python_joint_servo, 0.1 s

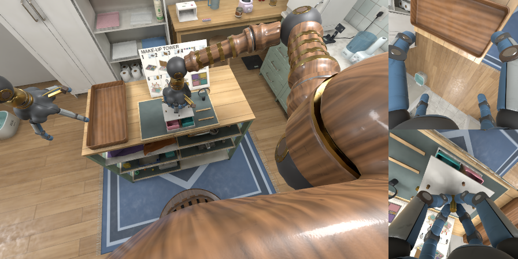R joints 45 86 -113 115 70 -66 11, 590 -151 1027, 14 5 -99, 42 90 11, 14, tips 0 -18 178, 17 0 179, 0 16 179, -17 0 179. L joints 69 69 -86 119 55 -89 101, 665 352 1161, 40 3 -91, -52 -81 -26, 195, tips 0 110 179, 110 0 179, 0 -110 179, -110 0 179. Torso joints 504. Camera 62 -25 1733, 44 -19 -88, -40 -91 -1
right.servo_j([0.782, 1.508, -1.970, 2.014, 1.220, -1.157, 0.196])
right.gripper.move(0.014)
right.move_thumb(0.000, -0.018, 0.178)
right.move_index(0.017, 0.000, 0.179)
right.move_middle(0.000, 0.016, 0.179)
right.move_ring(-0.017, 0.000, 0.179)
left.servo_j([1.197, 1.208, -1.503, 2.079, 0.964, -1.548, 1.762])
left.gripper.move(0.195)
left.move_thumb(0.000, 0.110, 0.179)
left.move_index(0.110, 0.000, 0.179)
left.move_middle(0.000, -0.110, 0.179)
left.move_ring(-0.110, 0.000, 0.179)
torso.move(0.504)

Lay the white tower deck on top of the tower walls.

right.gripper.move(0.026)
right.move_thumb(0.000, -0.023, 0.178)
right.move_index(0.023, 0.000, 0.179)
right.move_middle(0.000, 0.023, 0.179)
right.move_ring(-0.023, 0.000, 0.179)
